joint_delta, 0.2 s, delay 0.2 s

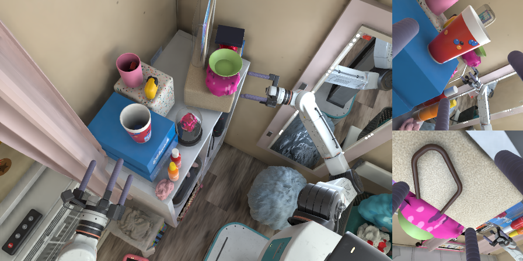R joints 145 147 58 112 -38 -57 38, 463 -598 54, 95 30 6, 6 2 -100, 112. L joints 117 49 74 100 9 -32 0, 658 -10 295, 26 -96 -11, -37 -20 91, 116. Torso joints 823. Camera 375 87 1094, 16 -36 -92, -88 -48 4

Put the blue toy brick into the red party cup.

R484476482498513540470500 L499500500500500500500500
